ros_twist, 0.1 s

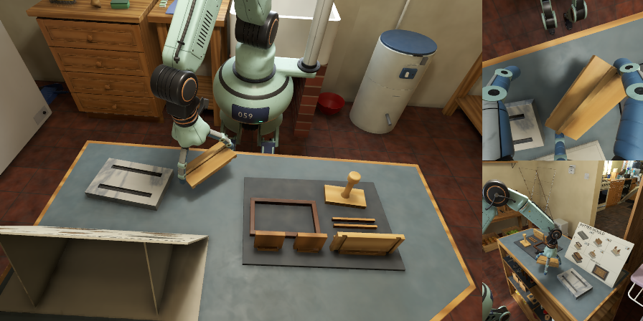R 399 -124 73, -16 10 -98, 70 71 -4, 142, tips 0 -78 146, 81 39 141, -81 39 141. Base. Camera 944 25 655, -68 -4 -73, -9 100 3

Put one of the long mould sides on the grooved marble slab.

twist: {linear: {x: -0.100, y: 0.094, z: 0.006}, angular: {x: 0.44, y: 0.43, z: -0.92}}
gripper: {position: 0.141}
thumb: {thumb_x: 0.000, thumb_y: 0.000, thumb_z: 0.000}
index: {index_x: 0.000, index_y: 0.000, index_z: 0.000}
middle: {middle_x: 0.000, middle_y: 0.000, middle_z: 0.000}
cmd_vel: {linear: {x: 0.000, y: 0.000}, angular: {z: 0.00}}
